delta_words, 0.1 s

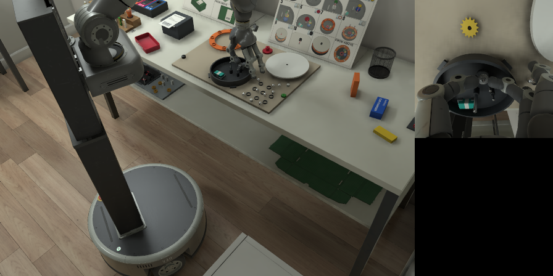R 62 968 1360, -6 99 -10, 70 -3 -71, 15, tips 0 -21 158, 30 95 176, 0 17 161, -30 98 176. Base. Camera 1847, -7 72 69, 100 9 0

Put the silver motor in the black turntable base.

R left 2 down 3 near 2 tipaway 4 tipright 4 close 15t500507497i500500500m500490495r500500500 B500500500
